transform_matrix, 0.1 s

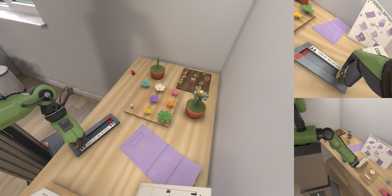R 217 -378 41, -6 12 -99, 13 -98 -13, 12, tips 15 27 124, 15 64 125, 7 45 64, -10 42 57. Base. Camera 256 -746 565, 44 51 -74, 76 -65 -1
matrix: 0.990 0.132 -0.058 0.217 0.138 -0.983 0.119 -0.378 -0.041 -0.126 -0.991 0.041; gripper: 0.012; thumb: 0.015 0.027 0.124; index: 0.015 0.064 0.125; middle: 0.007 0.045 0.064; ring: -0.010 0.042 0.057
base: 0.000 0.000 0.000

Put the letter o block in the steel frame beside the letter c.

matrix: 0.990 0.132 -0.057 0.217 0.138 -0.984 0.116 -0.379 -0.040 -0.123 -0.992 0.038; gripper: 0.000; thumb: 0.016 0.034 0.122; index: 0.016 0.056 0.123
base: 0.000 0.000 0.001
